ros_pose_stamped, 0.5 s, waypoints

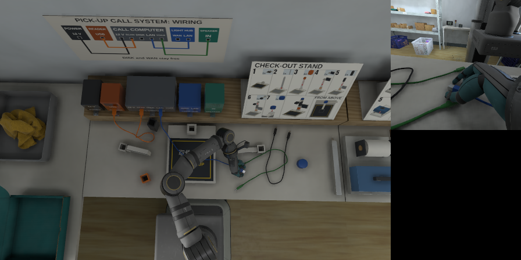R 371 -200 13, -18 -62 -77, -96 28 0, 14, tips 13 21 104, 13 58 105, 5 36 62. Base. Camera 272 22 1314, 22 0 -98, 1 -100 0
pose: {position: {x: 0.3714, y: -0.2002, z: 0.0127}, orientation: {x: 0.564, y: -0.751, z: 0.205, w: 0.274}}
gripper: {position: 0.0136}
thumb: {thumb_x: 0.0131, thumb_y: 0.0208, thumb_z: 0.1042}
index: {index_x: 0.0130, index_y: 0.0577, index_z: 0.1055}
middle: {middle_x: 0.0054, middle_y: 0.0363, middle_z: 0.0620}
base: {forward: 0.0000, left: 0.0000, turn_left: 0.000}

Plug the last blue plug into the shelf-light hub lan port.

pose: {position: {x: 0.3808, y: -0.1801, z: 0.0118}, orientation: {x: 0.564, y: -0.751, z: 0.205, w: 0.274}}
gripper: {position: 0.0138}
thumb: {thumb_x: 0.0131, thumb_y: 0.0202, thumb_z: 0.1042}
index: {index_x: 0.0134, index_y: 0.0578, index_z: 0.1047}
middle: {middle_x: 0.0054, middle_y: 0.0365, middle_z: 0.0612}
base: {forward: 0.0001, left: 0.0007, turn_left: 0.001}
